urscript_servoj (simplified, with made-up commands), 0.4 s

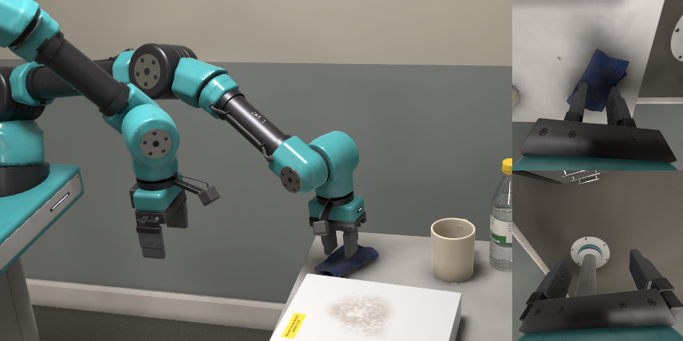R joints -10 33 115 -32 40 36, 573 -210 925, 0 0 -100, 0 -100 0, 94. L joints -17 78 46 -22 60 -76, 827 14 794, 6 -1 -100, -97 24 -6, 33. Camera 1155 -1371 1643, -30 85 -43, 95 29 -8
right: servoj([-0.1723, 0.5719, 2.0100, -0.5516, 0.6997, 0.6228])
right: rq_move(0)
left: servoj([-0.2929, 1.3586, 0.8033, -0.3926, 1.0521, -1.3212])
left: rq_move(166)

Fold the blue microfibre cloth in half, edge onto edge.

left: servoj([-0.2948, 1.3368, 0.8394, -0.3860, 1.0635, -1.3235])
left: rq_move(159)
